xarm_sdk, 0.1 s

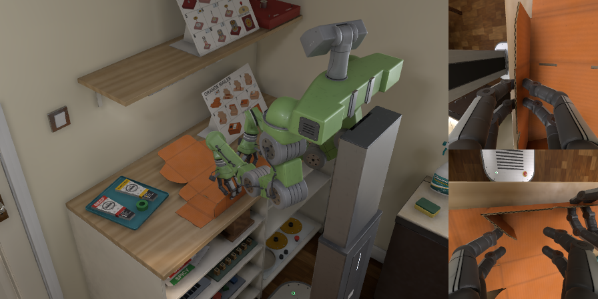R 444 -73 78, 1 24 -97, 1 97 24, 66, tips 18 -41 147, 18 41 146, -18 41 146, -18 -40 147. L 392 66 51, -35 0 -94, 94 -2 -35, 0, tips 19 4 145, 18 -9 146, -18 -8 145, -18 5 145. Base. Camera -558 1215 1357, 53 -61 -58, -76 -65 0
right.set_servo_cartesian([444.5, -73.0, 77.8, 165.8, 0.2, 179.2])
right.set_gripper_position(445)
right.move_thumb(18.3, -40.7, 146.9)
right.move_index(18.4, 41.3, 146.4)
right.move_middle(-18.4, 41.2, 146.4)
right.move_ring(-18.4, -39.9, 147.1)
left.set_servo_cartesian([392.2, 65.9, 51.2, -159.4, 0.6, 89.1])
left.set_gripper_position(0)
left.move_thumb(18.5, 4.1, 144.7)
left.move_index(18.4, -8.6, 145.7)
left.move_middle(-18.4, -7.7, 145.4)
left.move_ring(-18.4, 5.4, 144.9)
base.move(0.0, 0.0, 0.0)

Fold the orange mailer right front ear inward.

right.set_servo_cartesian([467.7, -97.5, 88.3, 166.0, 1.5, 184.2])
right.set_gripper_position(426)
right.move_thumb(18.3, -37.5, 145.9)
right.move_index(18.4, 41.4, 146.3)
right.move_middle(-18.4, 42.0, 146.2)
right.move_ring(-18.4, -40.5, 147.1)
left.set_servo_cartesian([390.4, 66.6, 45.7, -159.0, 0.2, 88.6])
left.move_thumb(18.4, -18.1, 130.7)
left.move_index(18.4, 26.7, 121.7)
left.move_middle(-18.4, 26.8, 121.9)
left.move_ring(-18.4, -24.5, 126.1)
base.move(-0.1, 0.1, 0.0)
